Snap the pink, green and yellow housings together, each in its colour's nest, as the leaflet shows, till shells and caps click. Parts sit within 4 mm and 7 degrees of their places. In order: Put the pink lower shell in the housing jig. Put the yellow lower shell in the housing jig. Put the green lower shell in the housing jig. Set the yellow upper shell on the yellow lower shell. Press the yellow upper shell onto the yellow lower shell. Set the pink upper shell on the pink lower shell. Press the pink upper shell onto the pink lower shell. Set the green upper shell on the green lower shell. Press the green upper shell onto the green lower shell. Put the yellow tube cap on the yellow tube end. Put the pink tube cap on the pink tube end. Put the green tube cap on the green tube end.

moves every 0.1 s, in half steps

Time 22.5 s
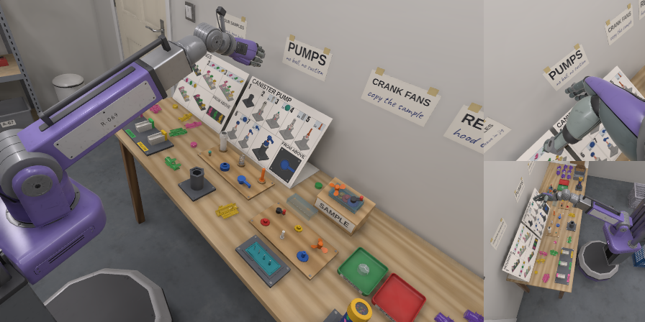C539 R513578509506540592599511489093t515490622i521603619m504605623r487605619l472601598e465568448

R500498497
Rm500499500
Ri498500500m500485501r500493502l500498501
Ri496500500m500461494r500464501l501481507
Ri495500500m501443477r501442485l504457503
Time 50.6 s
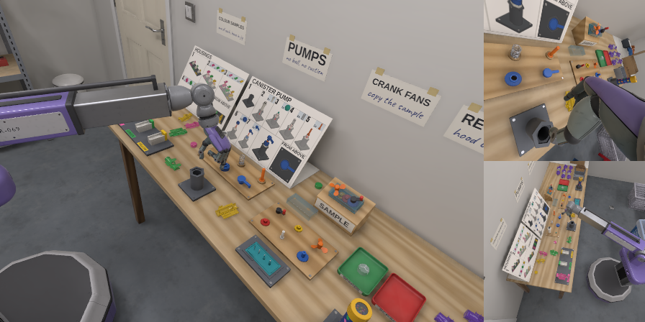C539 R491652437469594488590526466037t515509622i515586623m507536586r491531578l482532570e456598441

R541514445491542489500
R541518445491542489500
R538520446489540488500
R537524444489540488500
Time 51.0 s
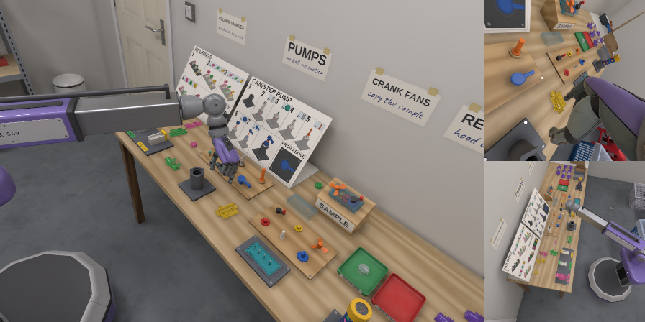C539 R500656425473596491577517439037t515509622i515586623m507536586r491531578l482532570e464603438

R535528446488540486500
R534530447488540486500
R533534449488538486500
R526532456489532488500
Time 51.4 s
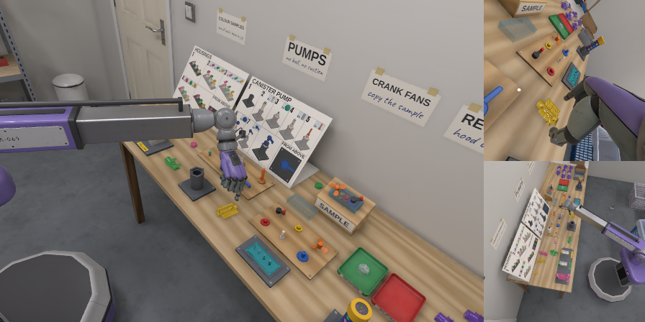C539 R507663415479597491558505419037t515509622i515586623m507536586r491531578l482532570e473611434

R518524468490522491500
R509514484494512495500
R503504494
R499498499
hold
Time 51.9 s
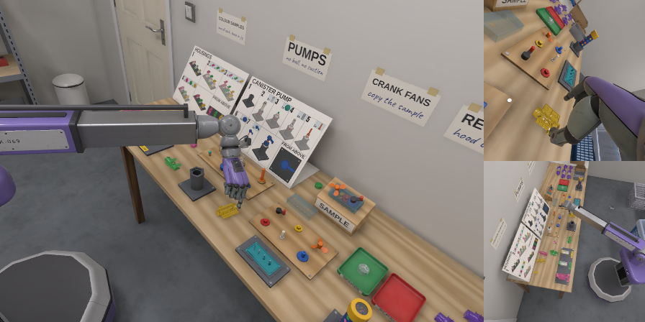C539 R509666411481598489552501415037t515509622i515586623m507536586r491531578l482532570e476615433

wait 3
R499496501
hold
hold
R497498500
hold
hold
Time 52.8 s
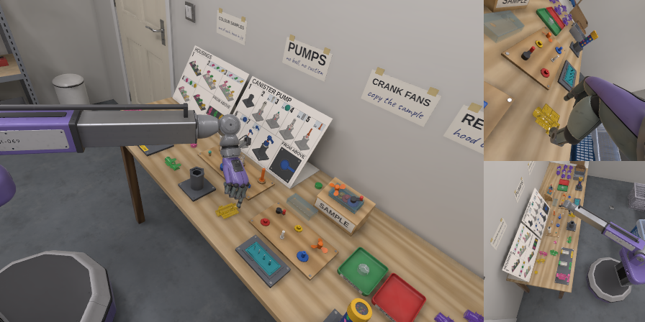C539 R509666412481598489552500415037t515509622i515586623m507536586r491531578l482532570e476615433

R496526496
R494550492499500499500
R491558492
R491546492
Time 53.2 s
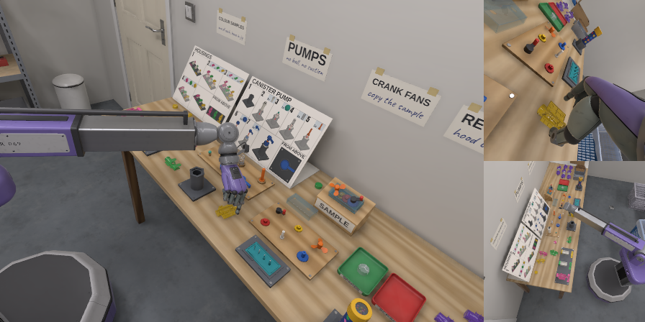C539 R508674410482598489552500415037t515509622i515586623m507536586r491531578l482532570e475622433

R491534495
R494522497
R496512499
R497506497
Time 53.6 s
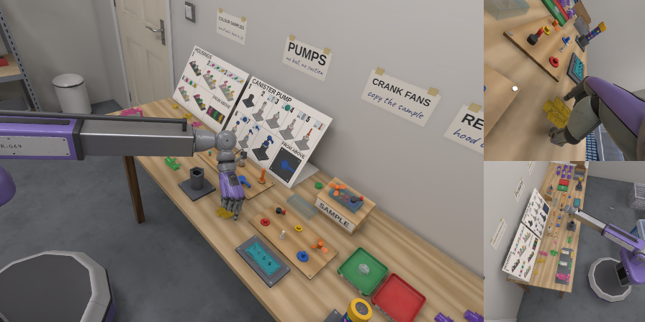C539 R507679410482598489552500415037t515509622i515586623m507536586r491531578l482532570e474627432

R499502499
hold
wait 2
Rt500503500i500497500
Rt500507500i500493500
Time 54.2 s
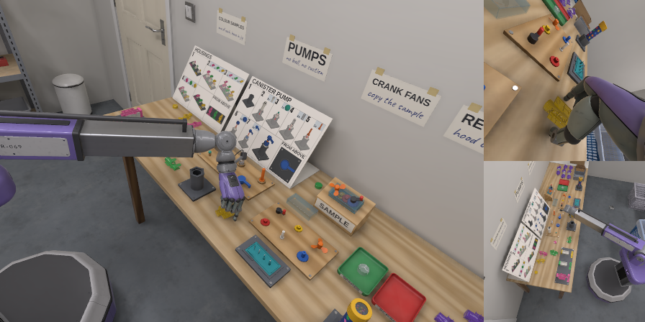C539 R507680410482598489552500415034t515510622i515584623m507536586r491531578l482532570e474628432

Rt500510500i500491500
Rt500509500i499490500
Ri500494500
Rt500497500i500497500r500500499
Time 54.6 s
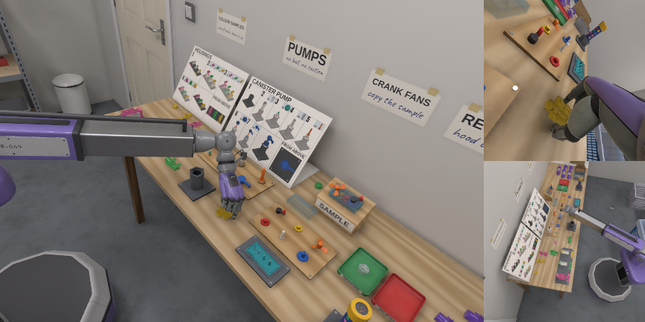C539 R507680410482598489552500415025t515516622i515577623m507536586r491531578l482532570e474628432

Rt501501499i501492500m500499497r500499496l501500498
Rt501503499m500498496l502499496
Rt501509499i501491500m500498496r500499496
Rt501511498i501490499m500498496r500499496l502499496
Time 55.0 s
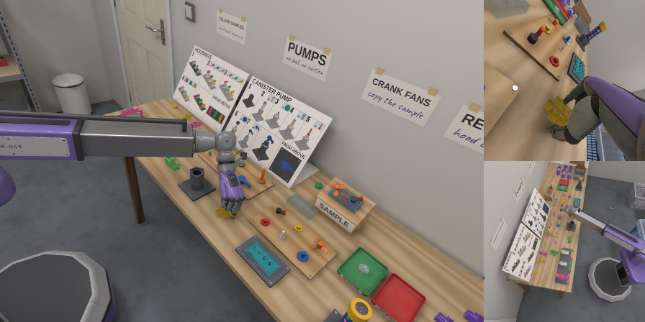C539 R507680410482598489552500415025t515515622i515575623m507534582r491530574l483531566e474628432

Ri501489499m500498496r500499496l501499496
Rt500510499m500499496r500499496l501499496
Rt500509499m500499496r500499496l501500497
R497496500m500499496r500499496
R497486500m500500497r500499496l500501498
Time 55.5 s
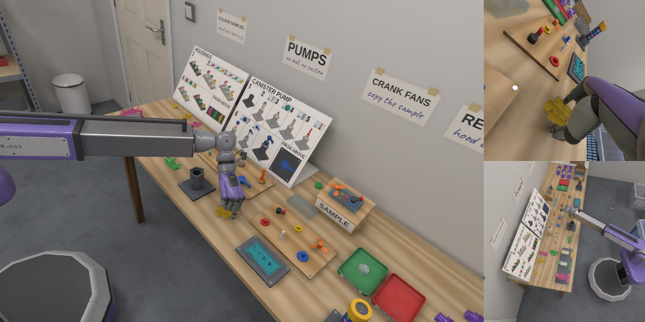C539 R507680410482598489552500415023t515515622i515575623m507532576r492529569l484531560e474627432

R497472500
R493452505501498501500m500501498r500500497
R488436513504492504500
R475430531509478508500
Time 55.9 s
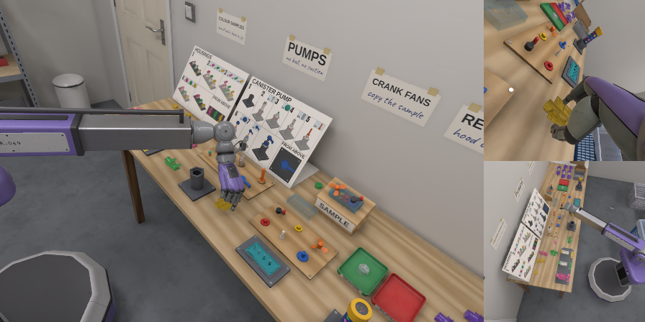C539 R506669412481598490556502417024t515515622i515575623m507533574r492529567l483531559e473620432

R461432546511468512500
R454440551512462514500
R454446551512460514500
R456454549512460514500
